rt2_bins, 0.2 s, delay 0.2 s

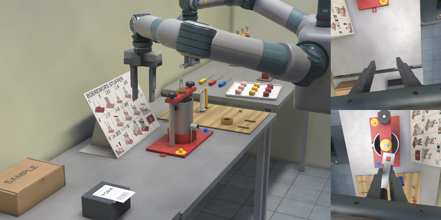R 618 -91 333, 0 -1 -100, 97 -23 0, 18. L 598 371 313, 0 0 -100, -100 3 0, 57. Camera -261 1982 884, 41 -85 -32, -90 -43 0

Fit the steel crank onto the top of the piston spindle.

0 129 130 117 128 129 136 254 128 128 128 128 128 128 142
